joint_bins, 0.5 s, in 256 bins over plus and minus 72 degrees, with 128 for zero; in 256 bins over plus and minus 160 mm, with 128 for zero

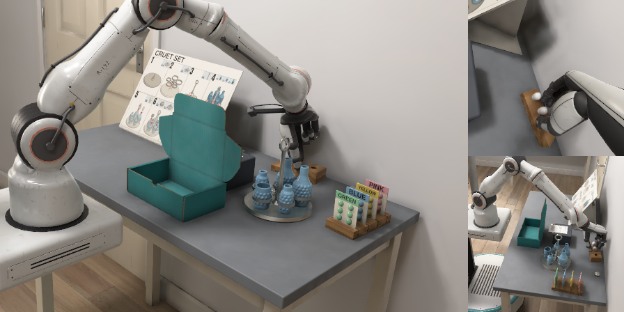R joints 20 34 89 42 39 -112, 764 -148 847, 20 -17 -97, 78 62 6, 36, tips 21 38 177, 33 95 178, 9 95 178, -14 57 94, -30 56 85. Torso joints 426. Base. Camera -476 -986 1388, 71 62 -35, 68 -73 8

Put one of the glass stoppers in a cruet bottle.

128 128 128 128 128 128 43 128 134 128 128 122 128 128 123 128 128 128 128 128 128 128 128 128 128 128
